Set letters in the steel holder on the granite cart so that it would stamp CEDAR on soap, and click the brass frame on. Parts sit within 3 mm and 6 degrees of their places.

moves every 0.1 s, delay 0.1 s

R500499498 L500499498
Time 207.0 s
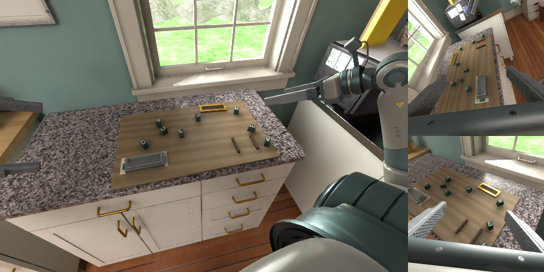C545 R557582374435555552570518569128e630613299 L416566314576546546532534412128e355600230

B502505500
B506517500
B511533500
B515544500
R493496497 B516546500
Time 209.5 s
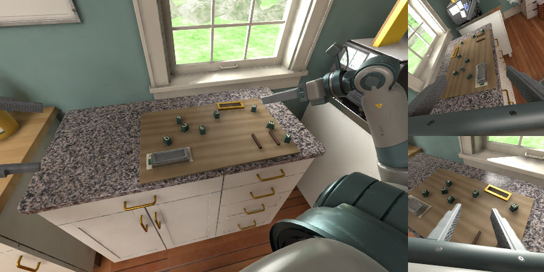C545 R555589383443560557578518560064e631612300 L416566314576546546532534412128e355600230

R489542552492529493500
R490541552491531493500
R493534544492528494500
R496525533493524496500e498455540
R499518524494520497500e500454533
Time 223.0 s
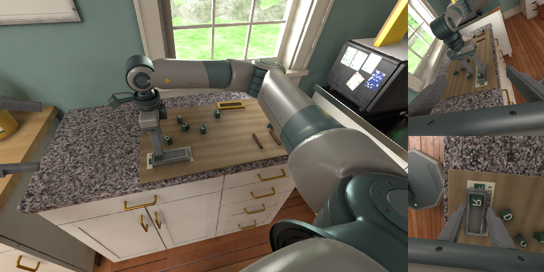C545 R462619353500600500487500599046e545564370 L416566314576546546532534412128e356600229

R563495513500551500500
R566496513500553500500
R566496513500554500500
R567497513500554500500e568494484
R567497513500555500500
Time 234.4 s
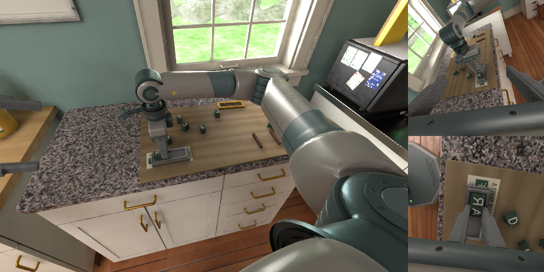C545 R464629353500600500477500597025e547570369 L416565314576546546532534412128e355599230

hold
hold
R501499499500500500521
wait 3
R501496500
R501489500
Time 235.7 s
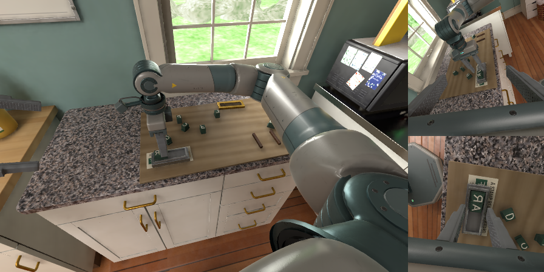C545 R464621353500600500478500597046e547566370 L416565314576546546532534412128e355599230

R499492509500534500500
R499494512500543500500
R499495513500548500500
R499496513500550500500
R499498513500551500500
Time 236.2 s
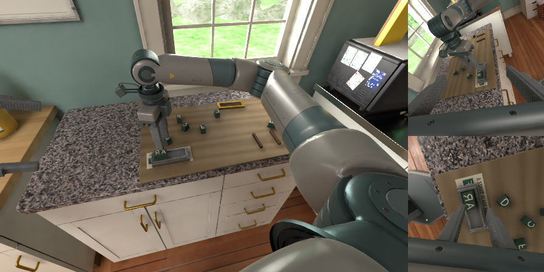C545 R464617357500600500522500598046e546565370 L416565314576546546532534412128e355599230

R499499514500552500500
R499500514500552500500e499499500
R499501514500552500500
R499502514501552500500
R500504514501552500500
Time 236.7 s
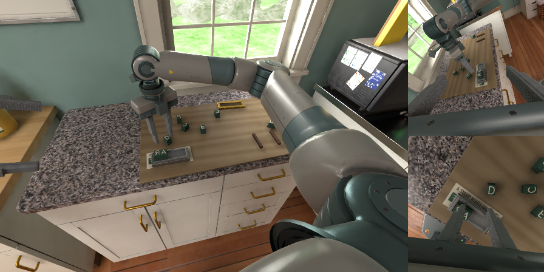C545 R463617363500600499580500560046e546565370 L416565314576546546532534412128e355599229

R499506514501551500500
R499507514500551500500
R499508514500551500500
R499509513500551500500
R499510513501551500500
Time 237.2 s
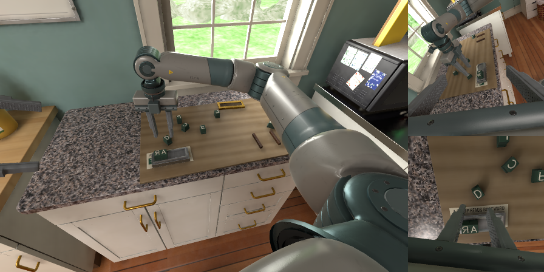C545 R462620369500600500600500494046e546566370 L416566314576546546532534412128e355600229

R499510512501547500500
R500509511501541500500
R500507508500532501500
R500506506500523501500
R500504503500515500500
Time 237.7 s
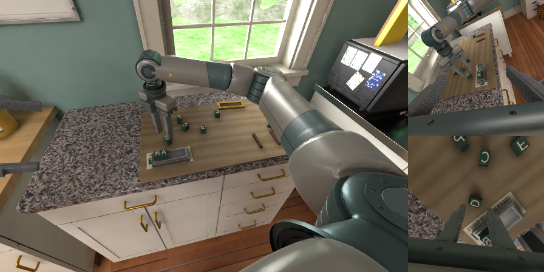C545 R462624373500600500578500437046e546570369 L416566314576546546532534412128e355600229

hold
R501500500
hold
hold
hold
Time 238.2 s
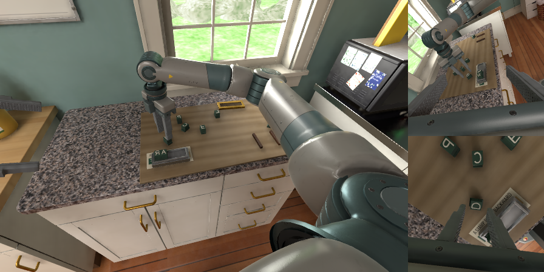C545 R462625375500600500569500428046e546570369 L416566314576546546532534412128e355600229

hold
R501506500
R502512501
R502519501
R502519501
R501517500
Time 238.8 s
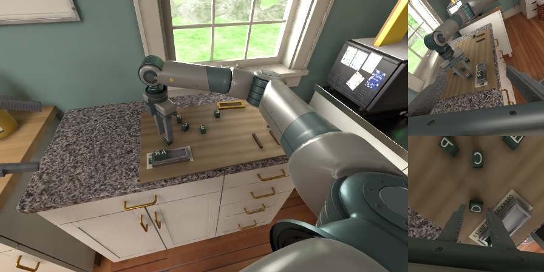C545 R462629375500600500569500428046e546572369 L416566314576546546532534412128e355600229

R501512500
R500507499
R500503499
hold
hold
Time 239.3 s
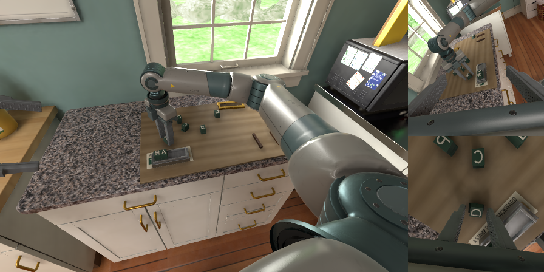C545 R462633375500600500569500428046e546575368 L416566314576546546532534412128e355600229

hold
R501499499500499501460
R501499499500499501460
R501499499500500500460
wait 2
R501499499501500500475
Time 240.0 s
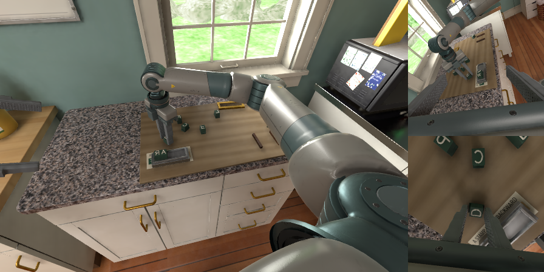C545 R462633375500600500569500428025e546575368 L416565314576546546532534412128e355600229

hold
hold
hold
hold
R500496499
R500492499
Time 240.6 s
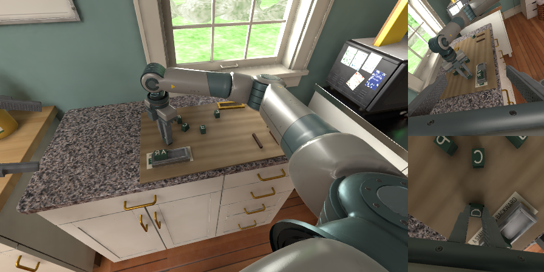C545 R462633375500600501569500428025e547575368 L416566314576546546532534412128e355600229

R500477499
R501457499
R501449498500496500500
R503459496500488500500
R504476493499477500500
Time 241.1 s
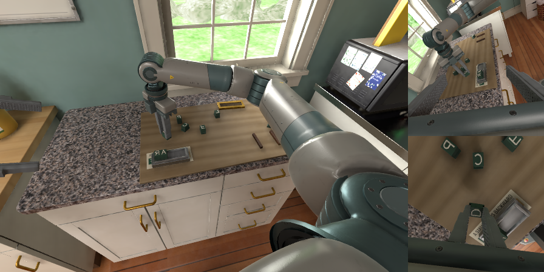C545 R462623375500600501570501428025e546570369 L416566314576546546532534412128e355600229

R505487490499466500500e503491501
R507490488500457500500e504491501
R508492487500452500500
R508493485500450500500
R508494485500449500500
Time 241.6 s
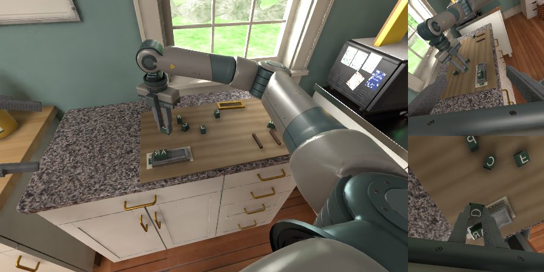C545 R464617372500600500594500466025e548565370 L416566314576546546532534412128e355600229

R508495485500449500500
R508497486500448500500
R508498485500448500500
R508499485500448500500
R508500485500449500500
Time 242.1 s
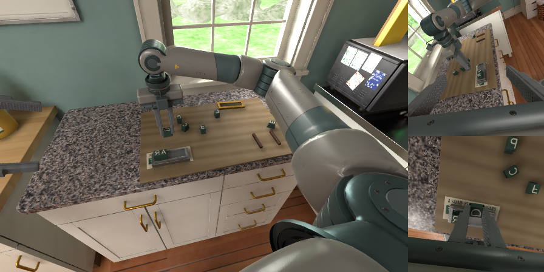C545 R467615366500600500594500535025e550564370 L416566314576546546532534412128e355600229

R508502486499449500500
R507503486499449500500
R507504485500448500500
R507505485500448500500
R508506485500449500500
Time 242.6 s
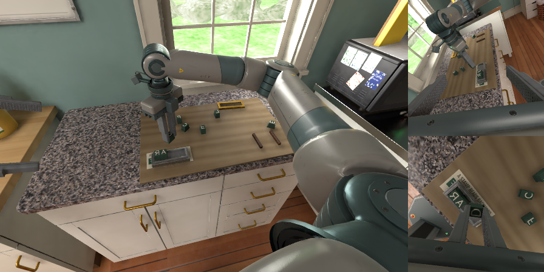C545 R469616361500600499549501587025e553565370 L416565314576546546532534412128e355600229

R507507487500453500500
R506507488500459500500
R505506491500468500500
R504505493500477500500
R503503496500486500500e501499500
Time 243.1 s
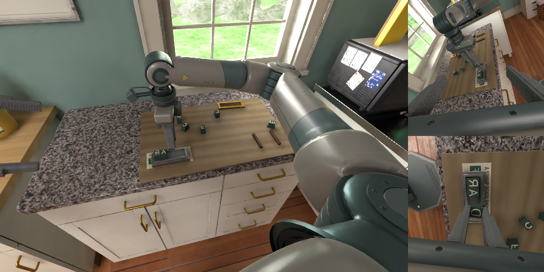C545 R472619356500600500489500599025e554566369 L416565314576546546532534412128e355600229

hold
R501500499500497500500
hold
hold
R501499499
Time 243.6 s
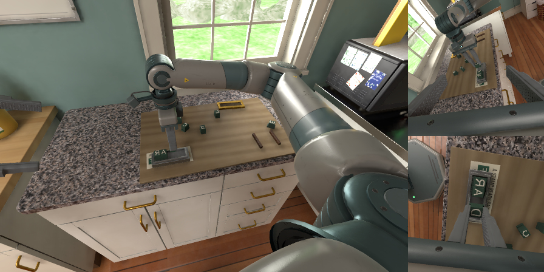C545 R472620355500600499477501597025e555566369 L416566314576546546532534412128e355600229

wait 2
R499502498
R496506498
R494511497
R493513497
R493513497
R495512498
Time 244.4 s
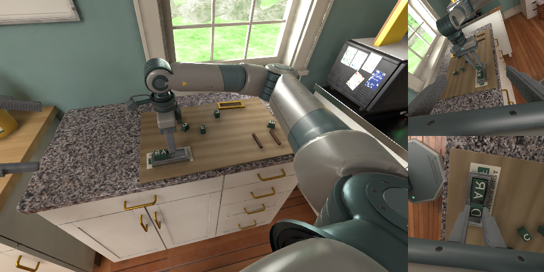C545 R471623355500600499477501597025e553568369 L416566314576546546532534412128e355600229

R497512498
R499511499
R499510499
R500507499
R500504499
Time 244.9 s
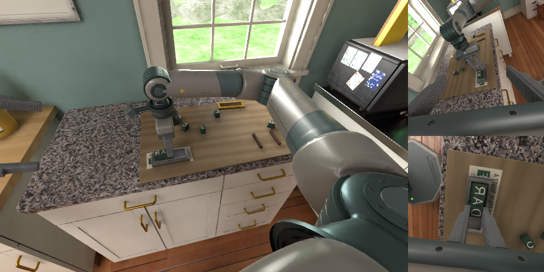C545 R469628354500600499477501597025e552571369 L416565314576546546532534412128e355600229

hold
hold
hold
R501500499500500500521
hold
R501499499
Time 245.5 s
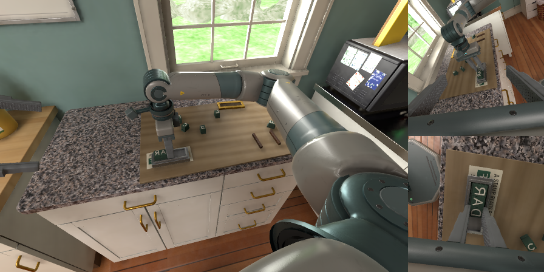C545 R469629354500600500477500597034e552571369 L416565314576546546532534412128e355600230

hold
R500495499
R500489499
R500480499
R501470499
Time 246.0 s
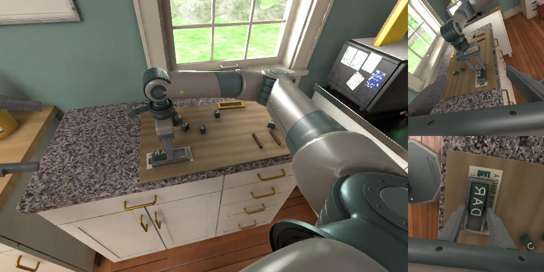C545 R469628354500600499477501597046e552571369 L416566314576546546532534412128e355600229

R507469501500503501500
R517475506500509502500
R532484512500519504500
R547490519500529506500
R559492524500536508500
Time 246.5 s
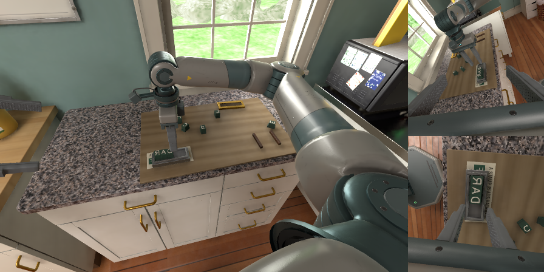C545 R475618357498600500488500599046e557566369 L416566314576546546532534412128e355600230

R566493527501541508500
R569494529502543508500
R570496529503543508500
R571497530504543508500e580492464
R572499531505543508500e575488460
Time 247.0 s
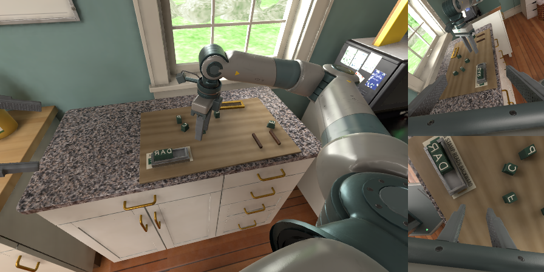C545 R500616368487599506543500590046e588565362 L416565314576546546532534412128e355600229

R573500531506544507500
R573501531506544506500
R573503531507544505500
R573504531508543504500
R574506531509543503500
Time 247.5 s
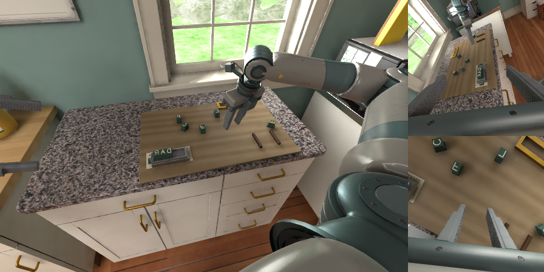C545 R528617381487597522587500550046e617560345 L416565314576546546532534412128e355599230

R575507531509543502500
R575509530509543501500
R574510529509542500500
R569510526509539499500
R560509523508534498500
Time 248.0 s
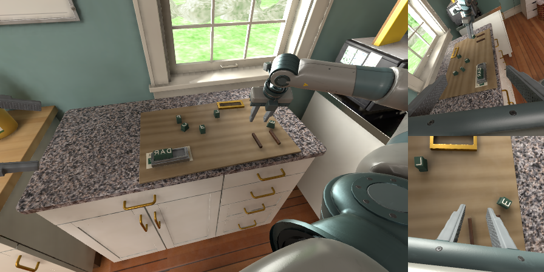C545 R557620393502593537600500494046e631556330 L416565314576546546532534412128e355599230

R547507517506527498500
R534506511504519498500
R521503506503512499500
R511501502
hold
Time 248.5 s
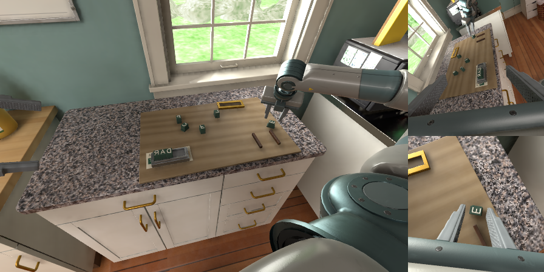C545 R574623400516590540593500463046e634555326 L416565314576546546532534412128e355599230

R501499499
hold
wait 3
R498499498
hold
hold
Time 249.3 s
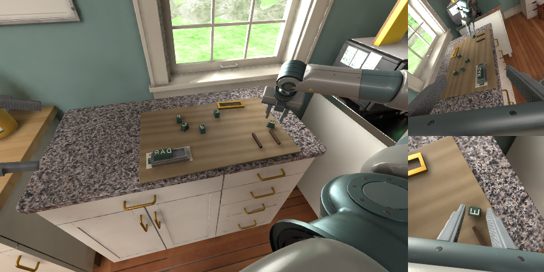C545 R574624400516590541592500462046e634554326 L416565314576546546532534412128e355599230

hold
hold
R500505499500501500500
R499511499500502500500
R499517499
R499518499
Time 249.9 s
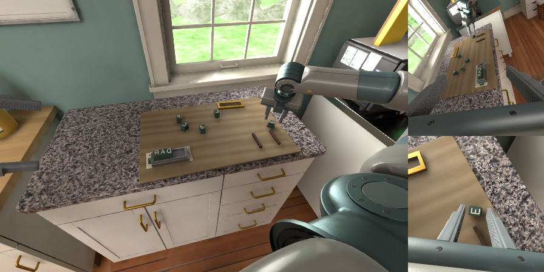C545 R574626400517590540592500461046e634555327 L416565314576546546532534412128e355599230

R500516499
R500512498
R500507498
hold
hold
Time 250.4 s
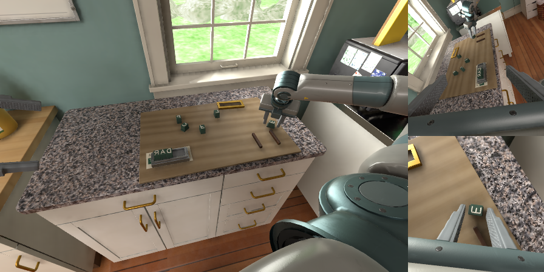C545 R574632400517590540592500460046e633556328 L416565314576546546532534412128e355599230

hold
R500498499500500500460
R500498499500500500460
R500498499500500500460
R499499499500500500490
R499499498500500500490
R499499498500500500490
R500498498
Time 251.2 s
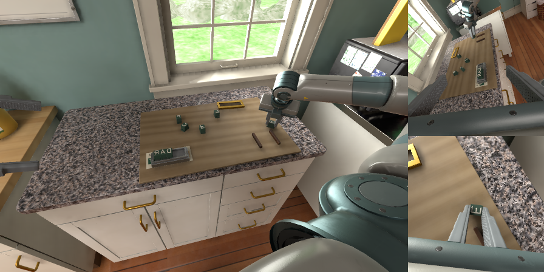C545 R574632400517590540592500460025e633556328 L416565314576546546532534412128e355599230

R500494499
R500487499
R500472499
R498460498500499500500
R489462494500493500500
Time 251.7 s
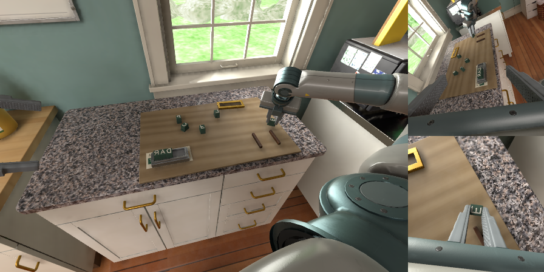C545 R574627400517590540592500460025e633556327 L416565314576546546532534412128e355599230

R476471489500485499500
R459480483501473499500
R444484478500463500500
R433486473500456500500
R428487470500453501500
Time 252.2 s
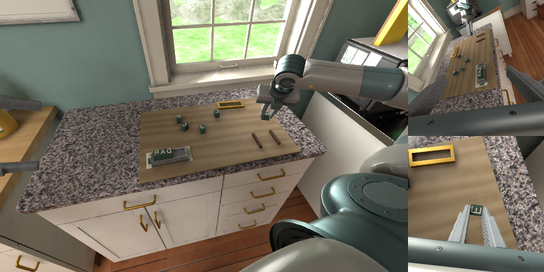C545 R561617395505590543599500489025e633555327 L416565314576546546532534412128e355599230

R425489468500451501500
R424490468500451501500
R424493466500450501500e481508524
R424494466500450501500e476508527
R425497465500450500500e471509531
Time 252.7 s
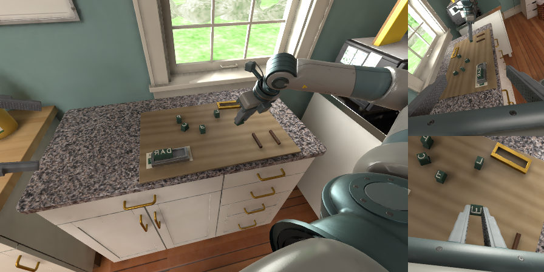C545 R531614383477590537585500553025e629557333 L416565314576546546532534412128e355599230

R426499464500450500500e466512534
R427502463500451500500e459514537
R428504463500451501500e455515537
R430505463500451501500
R433506464500453501500
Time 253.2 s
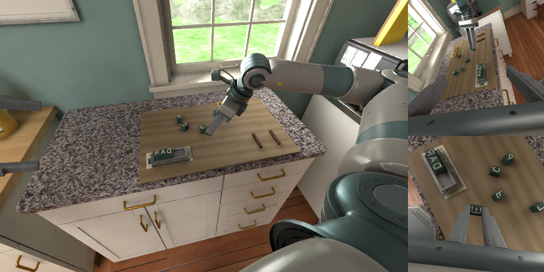C545 R503615369459590515533500594025e616562346 L416565314576546546532534412128e355600230

R441507468500458500500
R450507473500465500500
R464506480500474500500
R476505486500482501500
R488503491500490501500
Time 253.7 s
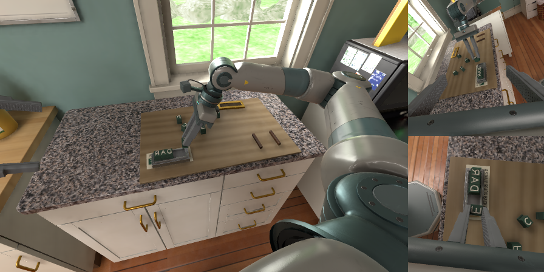C545 R481618358458590491481500598025e594569359 L416566314576546546532534412128e355600229

R495501495
hold
hold
hold
R496503498
R492506497
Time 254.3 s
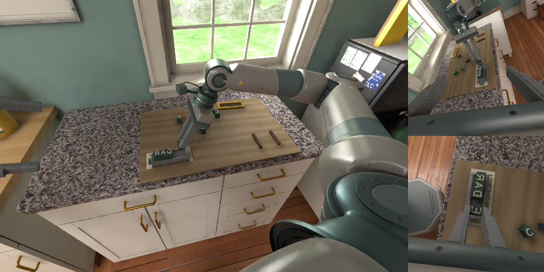C545 R480619357457590489477500597025e593569359 L416566314576546546532534412128e355600229

R487510495
R486512495e485505506
R487514496
R491513497
R495512498
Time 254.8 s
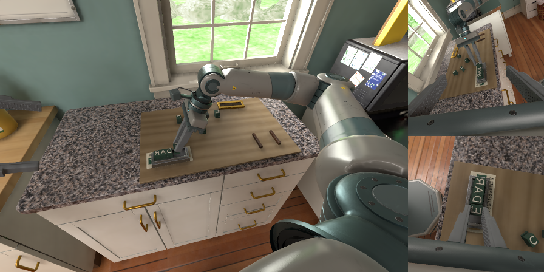C545 R475623356457590489477500597025e589571361 L416565314576546546532534412128e355599230

R498511498
R499509499
R499507499
R500504499
hold
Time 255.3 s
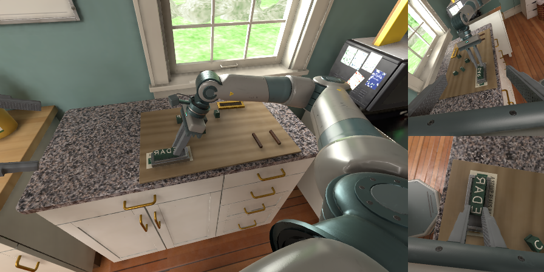C545 R474627356457590489477500597025e587573361 L416565314576546546532534412128e355599230

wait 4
R501500499
hold
hold
R501500499500500500521
hold
hold
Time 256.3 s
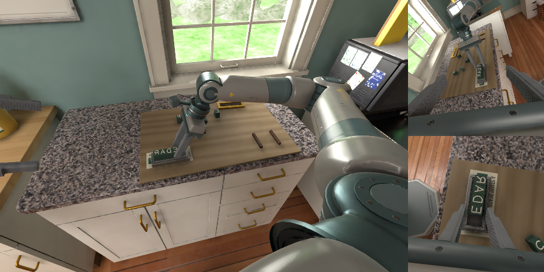C545 R474627356457590489477500597046e588573361 L416565314576546546532534412128e355599230

R500498499
R500495499
R500488499
R500479499
R500470499
R501468505500504500500
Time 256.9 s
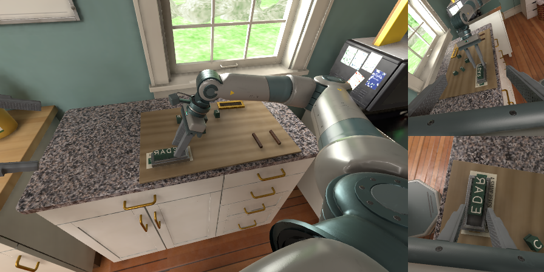C545 R474625356457590489477500597046e588572361 L416565314576546546532534412128e355599230

R502473516500510500500
R504481534500521500500
R506488553500533500500
R508496566500541500500
R510506572501545500500e500499500
